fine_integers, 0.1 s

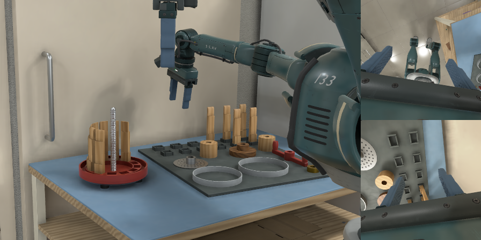R 365 -761 174, 9 -17 -98, 53 -83 19, 69. L 397 125 415, 0 0 -100, 0 -100 0, 110. Base. Camera 391 1013 508, -2 -98 -22, -100 1 2
36501,-76139,17387,28347,8218,635,6870,39711,12499,41482,31413,4,10,11000,0,0,0

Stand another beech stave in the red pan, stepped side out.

36527,-76131,17378,28347,8219,622,6870,39740,12507,41469,31410,4,7,11000,-503,-253,-110
